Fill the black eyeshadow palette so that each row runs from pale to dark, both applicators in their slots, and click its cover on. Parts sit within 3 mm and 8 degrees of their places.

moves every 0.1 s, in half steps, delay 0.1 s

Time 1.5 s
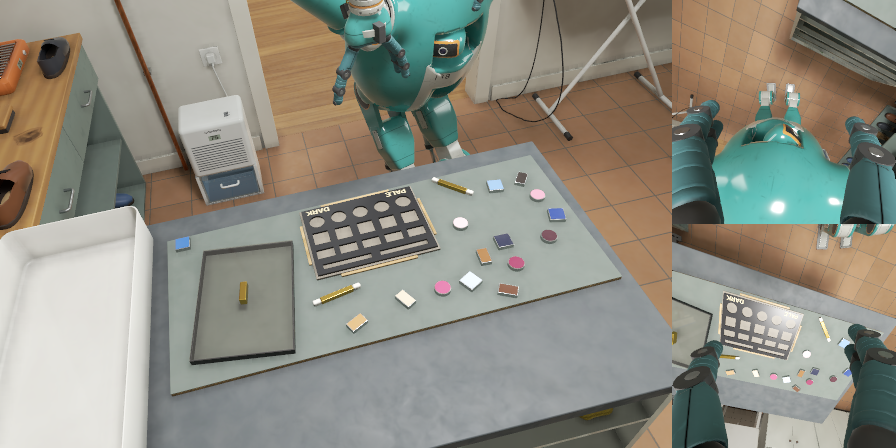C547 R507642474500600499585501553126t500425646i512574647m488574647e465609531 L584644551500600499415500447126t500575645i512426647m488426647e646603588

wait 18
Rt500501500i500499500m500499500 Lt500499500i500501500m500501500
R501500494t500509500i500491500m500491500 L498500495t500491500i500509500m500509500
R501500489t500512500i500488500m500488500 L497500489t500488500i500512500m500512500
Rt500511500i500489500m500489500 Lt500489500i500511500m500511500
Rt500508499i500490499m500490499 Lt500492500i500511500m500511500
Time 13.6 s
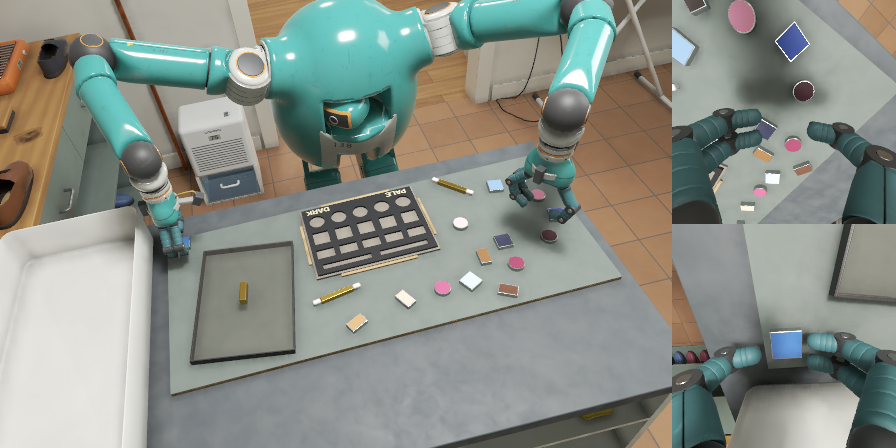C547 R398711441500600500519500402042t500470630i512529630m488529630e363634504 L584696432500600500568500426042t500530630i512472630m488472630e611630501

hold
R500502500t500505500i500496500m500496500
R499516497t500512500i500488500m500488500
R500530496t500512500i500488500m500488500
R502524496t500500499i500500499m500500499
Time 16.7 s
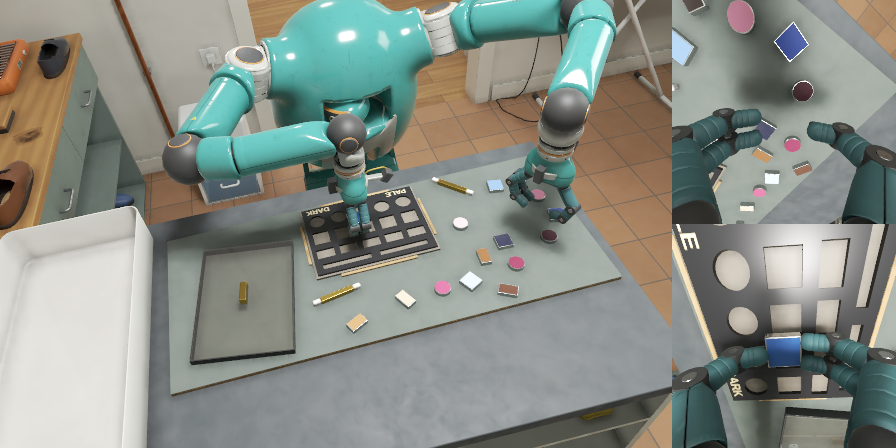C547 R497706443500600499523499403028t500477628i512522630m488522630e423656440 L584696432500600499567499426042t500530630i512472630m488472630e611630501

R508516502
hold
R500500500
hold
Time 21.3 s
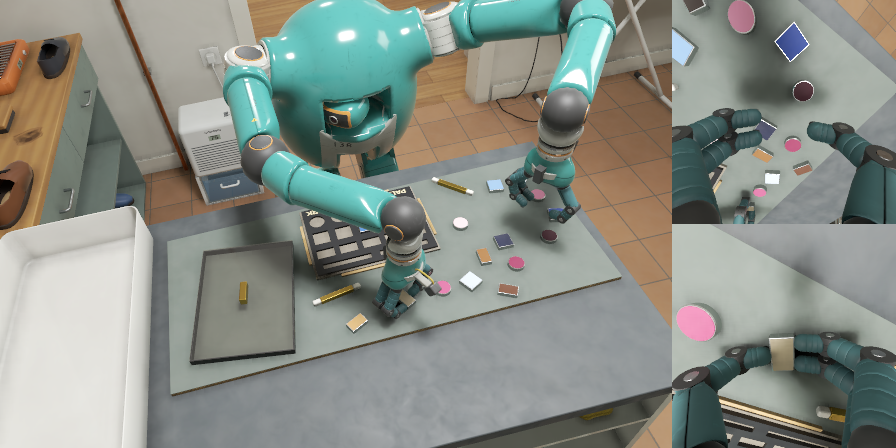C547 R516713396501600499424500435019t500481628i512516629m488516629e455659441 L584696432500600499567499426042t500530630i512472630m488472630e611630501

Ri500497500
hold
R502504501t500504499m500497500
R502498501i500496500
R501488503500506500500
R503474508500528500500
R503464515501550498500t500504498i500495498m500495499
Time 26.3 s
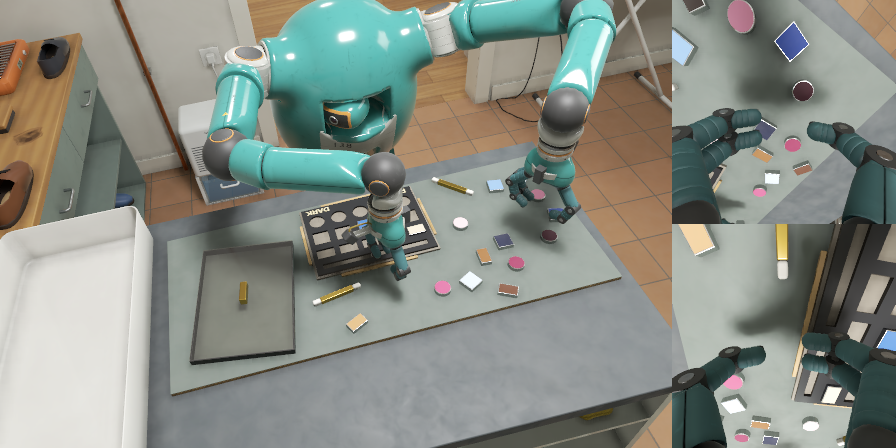C547 R506704407501600499455501589033t500474629i512524631m488524631e438653439 L584696432500600499567499426042t500530630i512472630m488472630e611630501

R436504397498476499500
R443512410498478499500
R455522430497480501500
R474526458497486501500
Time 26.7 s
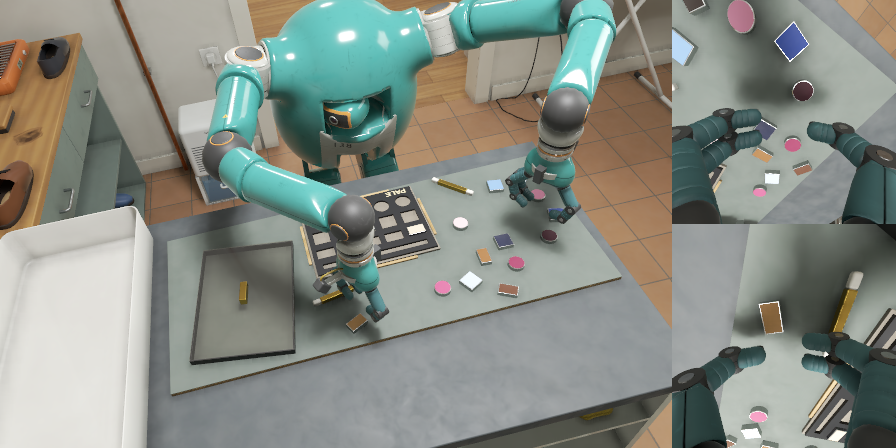C547 R493706387501600499441501580033t500474629i512524631m488524631e440655439 L584696432500600499567499426042t500530630i512472630m488472630e611630501

R489526481
R498516495499498502500
hold
hold
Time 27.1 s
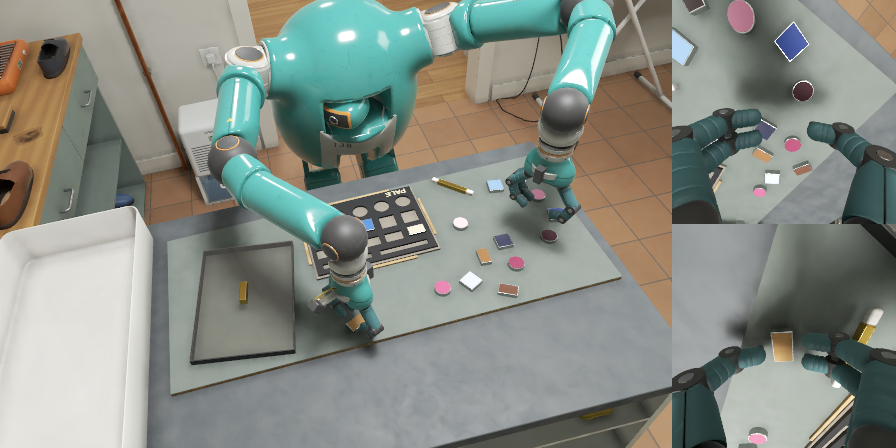C547 R492710385500600499438501579033t500474629i512524631m488524631e441656439 L584696432500600499567499426042t500530630i512472630m488472630e611630501

hold
R502518501500498500500t500505501i500496500m500495500
R502532501500496500500t500513501i500488500m500488500
R502528501500496500500i500488500m500488500
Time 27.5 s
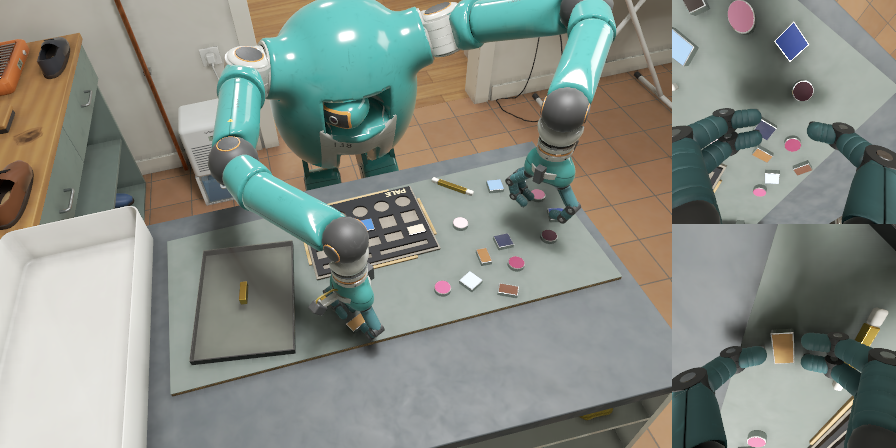C547 R492713385500600499437501578024t500479630i512521631m488520631e441658439 L584696432500600499567500426042t500530630i512472630m488472630e611630501

Rt500499499i500499499m500499499
R499510502t500499498i500500499m500500499
Rt500502497i500499498m500499498
R500508500
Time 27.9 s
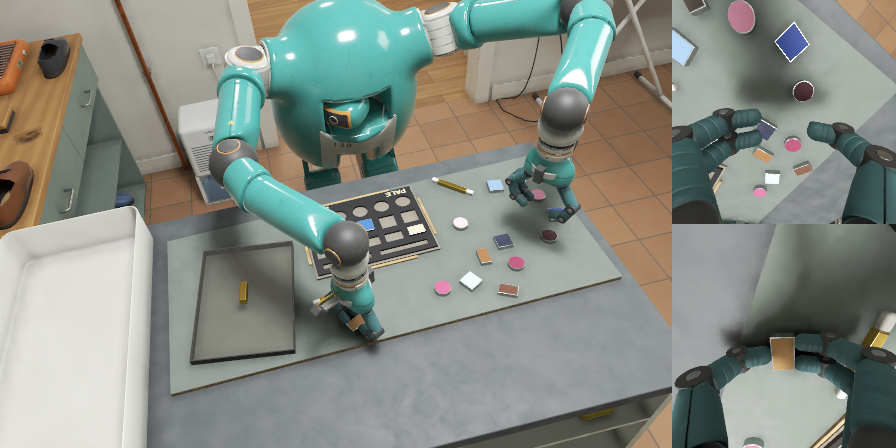C547 R492713385500600499436501577019t500481628i512517629m488517629e440658439 L584696432500600499567500426042t500530630i512472630m488472630e611630501

Rt500505499i500497500m500497500
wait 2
R502492501
R504476506500502500500
R511458526500510500500i500496498m500496498
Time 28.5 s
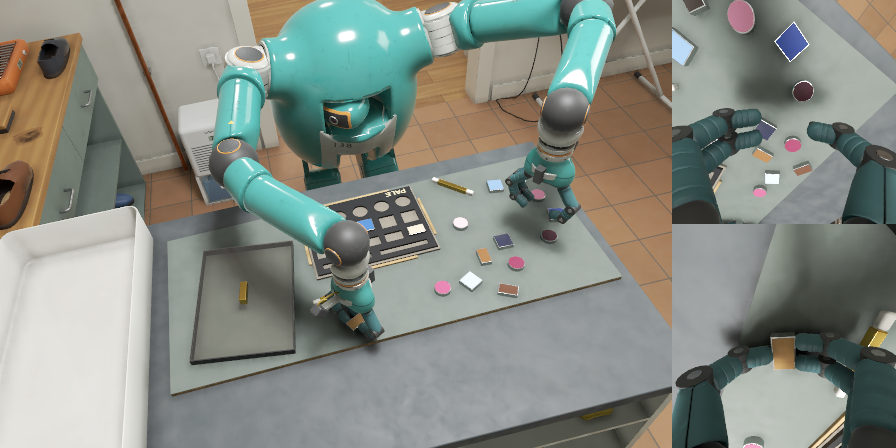C547 R493711385500600499437501577018t500482629i512517630m488517630e440657439 L584696432500600499567500426042t500530630i512472630m488472630e611630501

R520452553500516500500
R533464580501522498500
R542480598501526498500
R544494603500526500500
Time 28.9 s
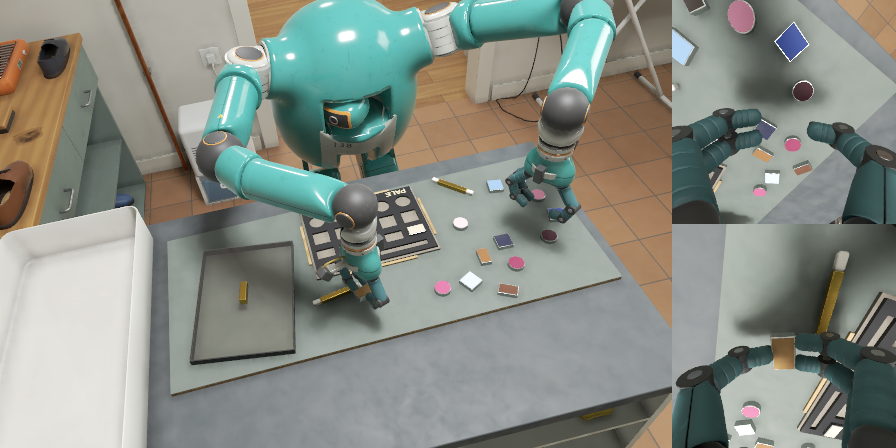C547 R499704401501600498450502586018t500482629i512517630m488517630e434653439 L584696432500600499567500426042t500530630i512472630m488472630e611630501

R545498606502528501500
R545500606503528499500
R544502603503528499500e511490501
R538508589502524501500
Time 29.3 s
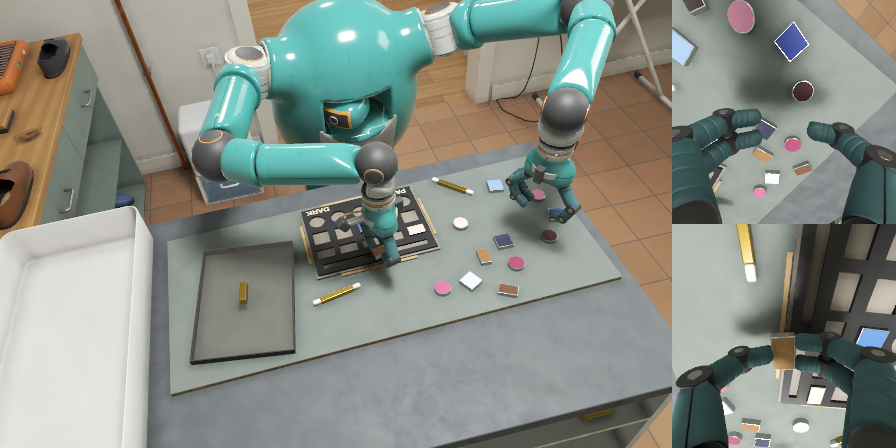C547 R508704424501600498468502595018t500482629i512517630m488517630e435652440 L584696432500600499567500426042t500530630i512472630m488472630e611630501

R531514575502520501500
R520520544501514498500
R508522520501508498500
R502514505
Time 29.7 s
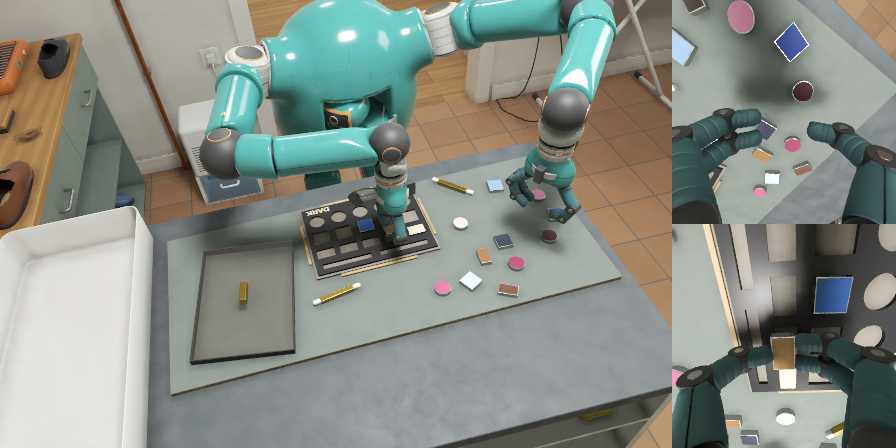C547 R513708435501600498479502598018t500482629i512517630m488517630e438653439 L584696432500600499567500426042t500530630i512472630m488472630e611630501

hold
hold
hold
R500506500
R501512498500498500500
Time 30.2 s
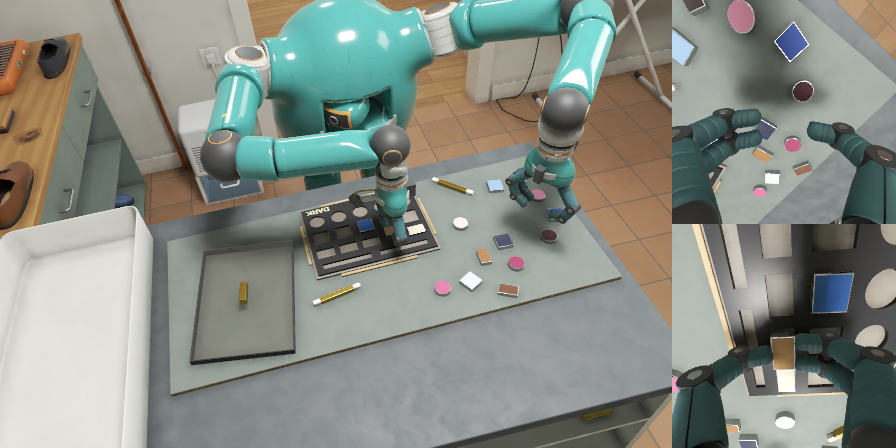C547 R513708435501600498479502598018t500482629i512517630m488517630e438654439 L584696432500600499567500426042t500530630i512472630m488472630e611630501

R500512500
R500506500
hold
hold
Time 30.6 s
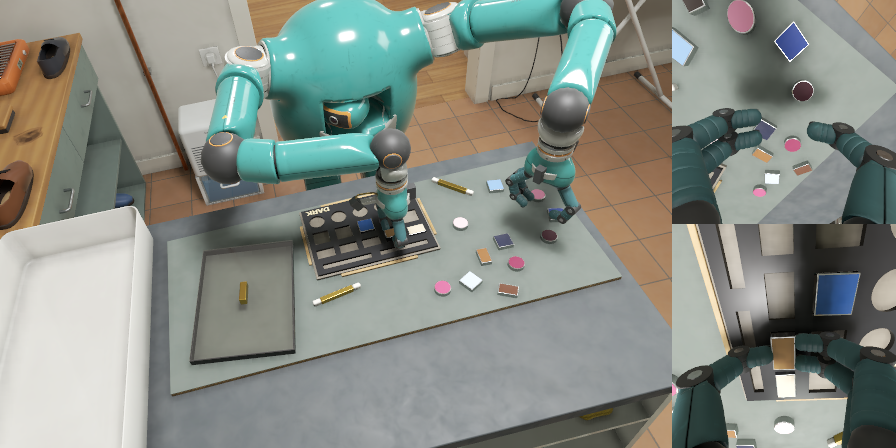C547 R513710435501600498478502598018t500482629i512517630m488517630e438654439 L584696432500600499567500426042t500530630i512472630m488472630e611630501

R500502500t500502499i500498499m500498499 L496502498i500499501m500499501
Rt500500501i500499500m500499500 L494502495
Rt500498500i500502500m500502500 L488502492i500499500m500499500
Rt500497500i500503500m500503500 L485502490
Rt500497499i500504500m500504500 L482504486
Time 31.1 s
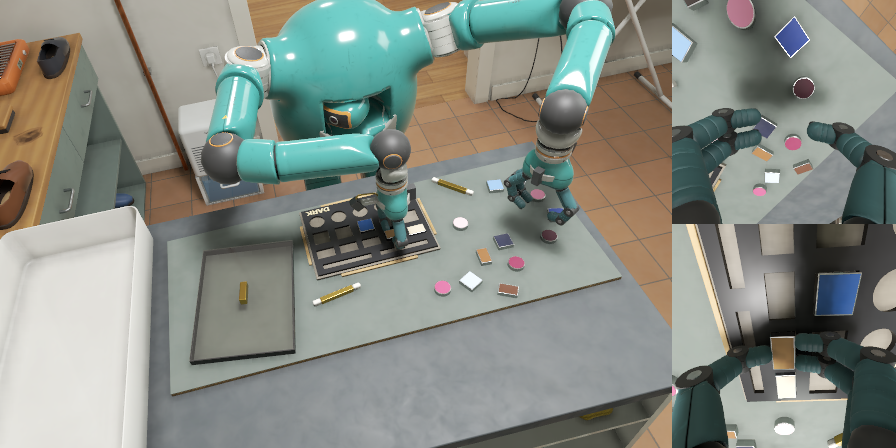C547 R513711435501600498478502598021t500480630i512518630m488518630e438655439 L582696431500600499567500426042t500530630i512471631m488471631e610630499

L480506483
R500496500 L474506480
R500488500t500499500m500501500 L471506478e474494476
R498476499m500501500 L470508476e474498476
